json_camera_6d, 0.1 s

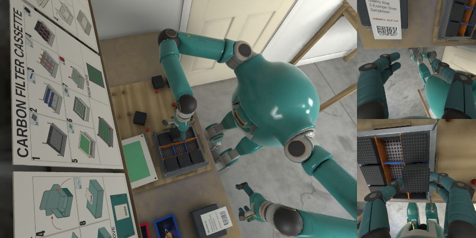R -3 60 979, -15 48 86, -30 -85 43, 49, tips 0 -34 145, 12 32 147, -12 33 147. L 237 297 799, -24 10 97, -24 -97 4, 67, tips 0 43 145, 12 -42 147, -12 -42 147. Base. Camera 1004, 11 -41 -91
{"right": {"position": [-0.003, 0.060, 0.979], "rotation": [-0.941, 0.199, -0.272, -0.303, -0.852, 0.426], "gripper": 0.049, "thumb": [0.000, -0.034, 0.145], "index": [0.012, 0.032, 0.147], "middle": [-0.012, 0.033, 0.147]}, "left": {"position": [0.237, 0.297, 0.799], "rotation": [-0.941, 0.219, -0.257, -0.237, -0.971, 0.043], "gripper": 0.067, "thumb": [0.000, 0.043, 0.145], "index": [0.012, -0.042, 0.147], "middle": [-0.012, -0.042, 0.147]}, "base": [0.000, 0.000, 0.000]}

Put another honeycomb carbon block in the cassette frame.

{"right": {"position": [-0.003, 0.061, 0.982], "rotation": [-0.942, 0.200, -0.268, -0.302, -0.853, 0.425], "gripper": 0.034, "thumb": [0.000, -0.021, 0.143], "index": [0.012, 0.022, 0.145], "middle": [-0.012, 0.022, 0.145]}, "left": {"position": [0.237, 0.297, 0.799], "rotation": [-0.941, 0.219, -0.258, -0.237, -0.971, 0.043], "gripper": 0.067, "thumb": [0.000, 0.042, 0.146], "index": [0.012, -0.042, 0.147], "middle": [-0.012, -0.042, 0.147]}, "base": [0.000, 0.000, 0.000]}
